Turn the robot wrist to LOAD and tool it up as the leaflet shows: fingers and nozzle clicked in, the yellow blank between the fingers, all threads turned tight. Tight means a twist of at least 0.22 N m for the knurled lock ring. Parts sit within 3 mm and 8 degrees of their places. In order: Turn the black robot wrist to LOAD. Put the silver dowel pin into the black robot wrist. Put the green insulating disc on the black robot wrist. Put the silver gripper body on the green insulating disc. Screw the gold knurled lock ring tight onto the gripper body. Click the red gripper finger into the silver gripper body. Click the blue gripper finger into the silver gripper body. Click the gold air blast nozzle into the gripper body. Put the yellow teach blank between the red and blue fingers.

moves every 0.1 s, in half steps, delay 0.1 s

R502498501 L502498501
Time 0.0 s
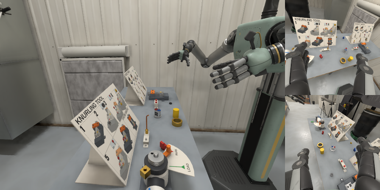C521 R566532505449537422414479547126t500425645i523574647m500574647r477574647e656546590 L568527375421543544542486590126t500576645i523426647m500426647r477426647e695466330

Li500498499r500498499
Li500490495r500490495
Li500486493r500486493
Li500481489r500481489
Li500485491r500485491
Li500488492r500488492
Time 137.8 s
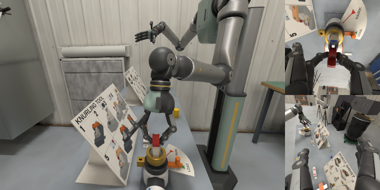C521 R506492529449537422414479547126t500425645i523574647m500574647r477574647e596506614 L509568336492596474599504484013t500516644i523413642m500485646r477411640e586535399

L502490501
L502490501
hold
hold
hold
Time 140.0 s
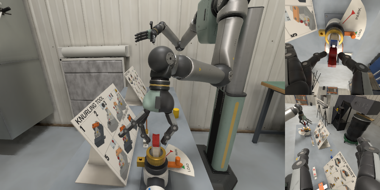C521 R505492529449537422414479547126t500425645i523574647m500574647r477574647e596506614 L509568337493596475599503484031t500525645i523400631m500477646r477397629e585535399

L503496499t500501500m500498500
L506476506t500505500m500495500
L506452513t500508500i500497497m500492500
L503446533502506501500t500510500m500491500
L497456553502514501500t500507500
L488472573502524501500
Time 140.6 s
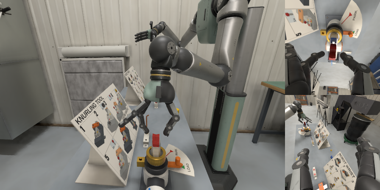C521 R505492529449537422414479547126t500425645i523574647m500574647r477574647e596506614 L509558343491597476598504479049t500534645i523400631m500468647r477397629e585535402

L482486591503532499500e504512538
L481494600503536499500
L481496600503538499500
L480496597503536499500
L480496597503536499500
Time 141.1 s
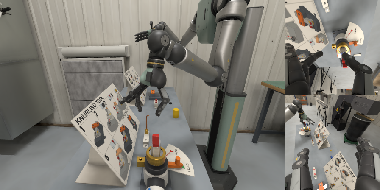C521 R505492529449537422414479547126t500425645i523574647m500574647r477574647e596506614 L503555370483597482585505448051t500535645i523400631m500466647r477397629e586539414

L480496594503536499500
L480498594503538499500
L480500590503538499500
L480502587501536498500
L481502581501536498500
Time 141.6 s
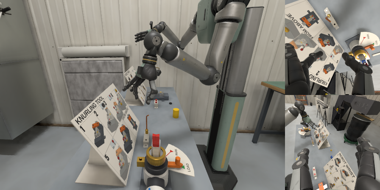C521 R505492529449537422414479547126t500425645i523574647m500574647r477574647e596506614 L498555393479597489565505424051t500535645i523400631m500466647r477397629e585540425

L481506581501538498500
L482508576501536498500
L482508572501536498500
L483510570499536497500
L483512567498536499500
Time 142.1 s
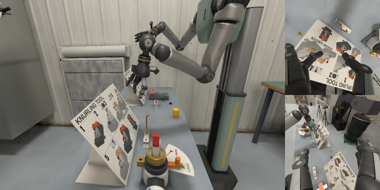C521 R505492529449537422414479547126t500425645i523574647m500574647r477574647e596506614 L492557416479598497534504406051t500535645i523400631m500466647r477397629e583539434

L482512565498536499500
L482514565498536499500
L483516560498536499500
L483520560498536499500
L483520560498536499500
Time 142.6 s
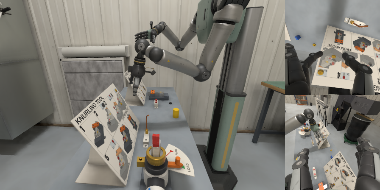C521 R505492529449537422414479547126t500425645i523574647m500574647r477574647e596506614 L487562436480598502496501400051t500535645i523400631m500466647r477397629e581538439

L485522557500536500500
L482526557500538500500
L482528557499538502500
L481530555499536502500
L483534553499534502500
